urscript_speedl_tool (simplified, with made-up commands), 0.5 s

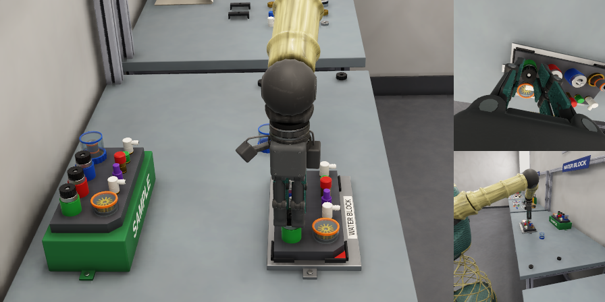R 67 733 1002, 0 100 0, 16 0 99, 30. Camera 1684, -3 52 85, 100 5 0

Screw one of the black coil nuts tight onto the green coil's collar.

speedl(in_tool([-0.001, 0.000, 0.000, 0.00, 0.00, -0.27]), a=5)
rq_move(212)
